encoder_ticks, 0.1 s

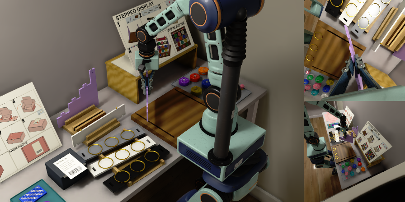R joints -3 7 3 126 -2 45 51, 393 32 179, 3 -1 -100, 70 72 1, 5. Torso joints 344. Base. Camera -635 1023 1206, 56 -56 -61, -71 -70 -1
2014,2126,2081,3483,2029,2566,2630,5,344,0,0,2048

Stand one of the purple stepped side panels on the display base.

2077,2101,2052,3536,2034,2532,2428,0,345,0,0,2048
